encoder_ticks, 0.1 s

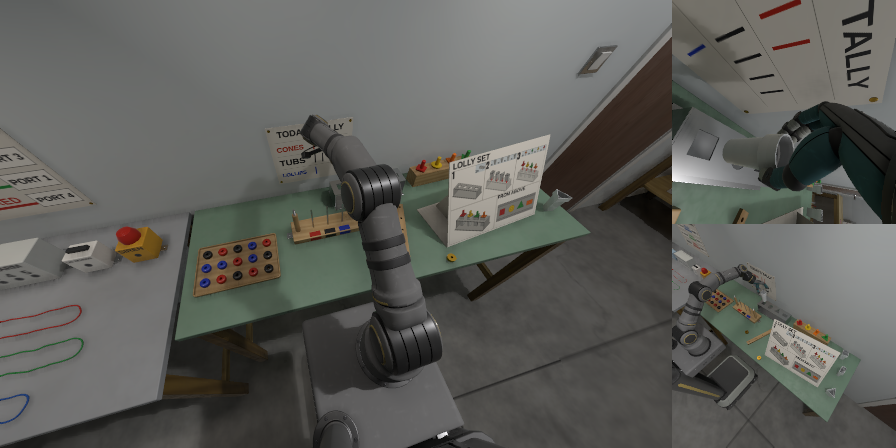R joints -1 45 7 61 -51 60 42, 638 -64 189, -19 -41 -89, 91 -42 0, 39, tips 13 13 104, 18 65 105, 3 64 105. Torso joints 530. Base. Camera 12 138 694, 58 -15 -80, -26 -97 0
2031,2556,2125,2745,1466,2735,2529,39,13,13,104,18,65,105,3,64,105,530,0,0,2048

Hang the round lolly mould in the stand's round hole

2030,2556,2125,2745,1465,2736,2530,24,14,28,101,17,53,103,3,59,104,530,5,-42,2048
